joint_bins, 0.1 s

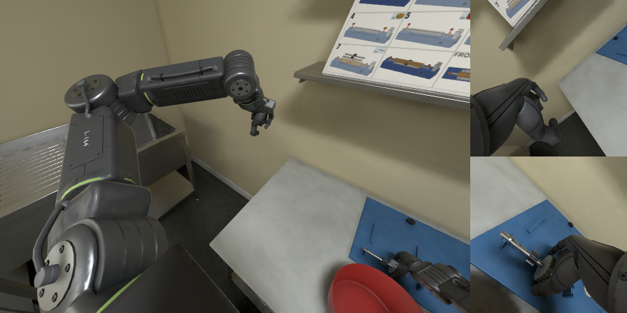R joints 71 33 -118 58 50 -22 67, 634 -266 43, -1 0 -100, 100 -1 -1, 42, tips 13 2 105, 13 77 105, 5 37 62, -8 34 55, -18 33 50. L joints 128 68 -108 118 82 -75 52, 494 271 465, -1 0 -100, -100 0 1, 22, tips 13 -15 91, 14 -63 91, 6 -36 62, -8 -34 55, -18 -33 50. Torso joints 851. Base. Head 41 40. Camera 119 56 731, 58 49 -65, 65 -76 0

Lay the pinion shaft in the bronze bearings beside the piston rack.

128 128 128 128 128 128 128 125 128 129 128 128 126 128 128 128 128 128 128 128 128 128 128 128 128 128 128 128 128 128 71 128 128 128 128 128 128 128 128 128 128 128 128 128 128 128 128 128 128 128 128 128
